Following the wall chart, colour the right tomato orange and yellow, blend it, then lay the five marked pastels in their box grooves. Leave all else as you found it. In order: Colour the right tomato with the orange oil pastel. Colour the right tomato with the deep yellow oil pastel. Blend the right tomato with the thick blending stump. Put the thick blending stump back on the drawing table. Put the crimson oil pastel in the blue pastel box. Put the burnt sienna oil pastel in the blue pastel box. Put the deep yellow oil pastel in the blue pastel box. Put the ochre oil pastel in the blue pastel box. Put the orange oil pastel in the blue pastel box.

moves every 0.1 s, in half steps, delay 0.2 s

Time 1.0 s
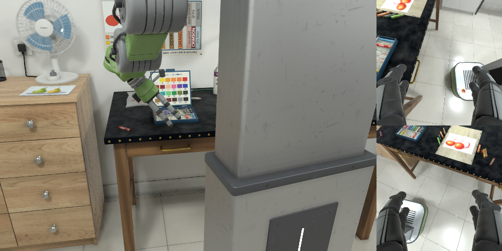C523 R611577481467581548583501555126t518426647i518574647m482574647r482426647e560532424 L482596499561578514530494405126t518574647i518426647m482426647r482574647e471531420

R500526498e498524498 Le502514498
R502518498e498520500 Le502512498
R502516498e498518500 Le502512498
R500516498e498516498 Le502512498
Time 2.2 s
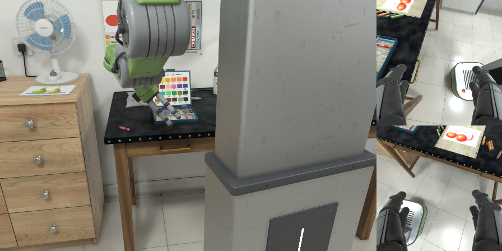C523 R611589481467581548583501555126t518426647i518574647m482574647r482426647e560542424 L482596499561578514530494405126t518574647i518426647m482426647r482574647e472537419

R500504498e500504500 Le500502500
R500504498e500504500 Le500502500
R502504498e500504500 Le502502498
Re500504500 Le502502498
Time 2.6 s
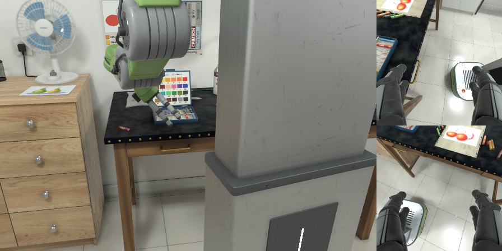C523 R611590481467581548583501555126t518426647i518574647m482574647r482426647e560543424 L482596499561578514530494405126t518574647i518426647m482426647r482574647e472538419

Re500504500 Le502502500
R500502498e498504498 Le500502500
R500504498e498504498 Le502502500
Re500510500 Le500510500
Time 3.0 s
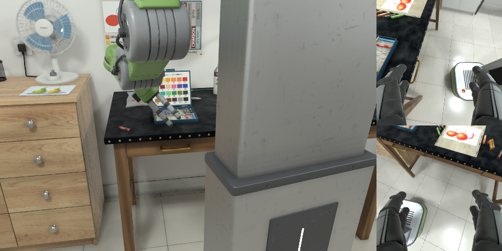C523 R611590481467581548583501555126t518426647i518574647m482574647r482426647e560544424 L482596499561578514530494405126t518574647i518426647m482426647r482574647e472538419

R500510498
hold
hold
hold
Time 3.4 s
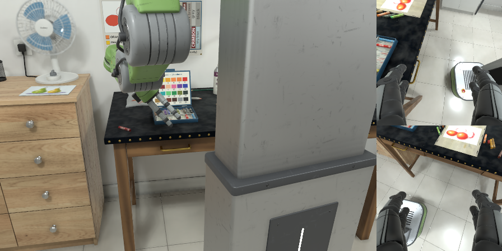C523 R611592481467581548583501555126t518426647i518574647m482574647r482426647e560545424 L482596499561578514530494405126t518574647i518426647m482426647r482574647e472540419

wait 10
B500498500
B502493500
B505484500
B507475500
